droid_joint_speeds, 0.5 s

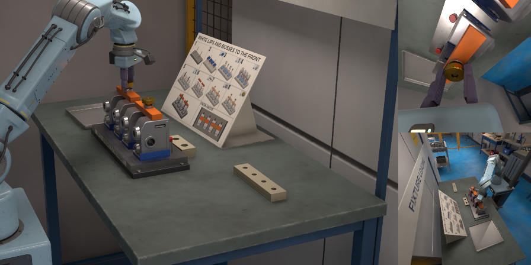R joints -27 46 29 64 -47 89 -108, 535 411 186, -1 0 -100, -70 -71 0, 33. Torso joints 522. Base. Camera -63 -1403 707, 40 86 -33, 91 -42 0

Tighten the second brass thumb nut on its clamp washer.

[-0.22, -0.01, -0.38, -0.08, 0.29, -0.03, 1.84, 1.00, 0.000, 0.000, 0.000, 0.000]
